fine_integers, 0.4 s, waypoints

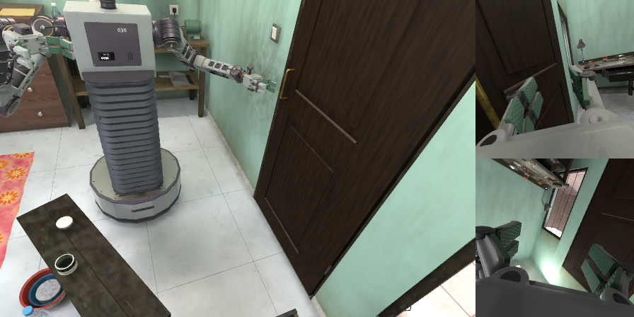R 538 -166 1240, 77 63 -7, -64 77 -4, 112. L 390 670 1017, 95 31 9, 30 -95 7, 60. Camera 1437 15 1562, -68 36 -64, 37 92 12
53826,-16619,123971,-5962,15566,4931,11190,39041,67020,101699,-19744,-3810,-21736,6000

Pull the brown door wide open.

53808,-16586,123991,-5958,15550,4933,11194,36238,69474,101061,-18685,-5941,-19340,6000
